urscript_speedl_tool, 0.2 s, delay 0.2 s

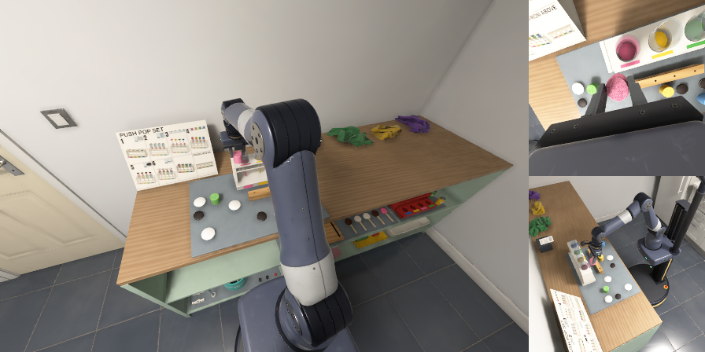R -115 487 610, -8 96 25, 95 1 30, 38. Base. Head -17 46. Camera 743, 0 72 70, 100 0 0

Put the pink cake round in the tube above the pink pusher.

speedl(in_tool([0.094, 0.059, 0.054, 0.00, 0.00, 0.00]), a=5)
rq_move(169)
set_base([0.000, 0.000, 0.00])
set_head([0.00, 0.00])
